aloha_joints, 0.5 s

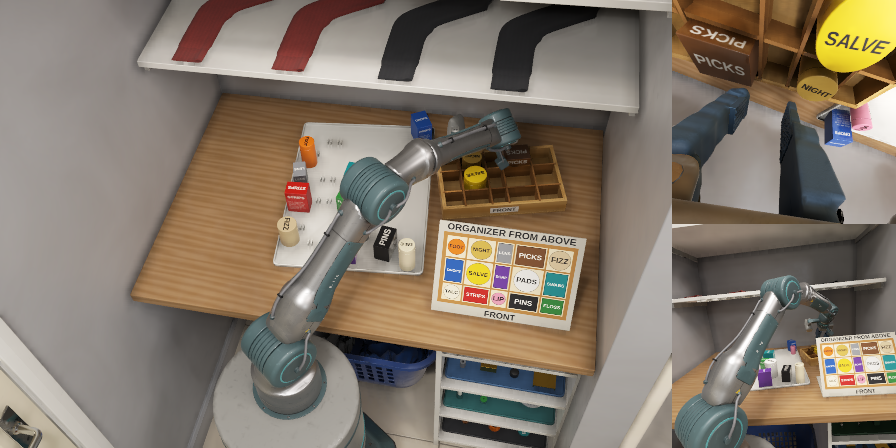R joints 33 40 70 38 51 -70, 725 -316 97, 58 19 -79, -30 95 1, 43. Torso joints 12. Base. Camera -626 -467 1526, 56 25 -79, 29 -95 -9
[0.584, 0.693, 1.221, 0.664, 0.896, -1.228, 0.48, 0.012, 0.000, 0.000, 0.000]

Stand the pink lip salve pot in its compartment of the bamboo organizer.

[0.379, 0.507, 1.510, 0.626, 0.687, -1.064, 0.48, 0.012, 0.000, 0.000, 0.000]
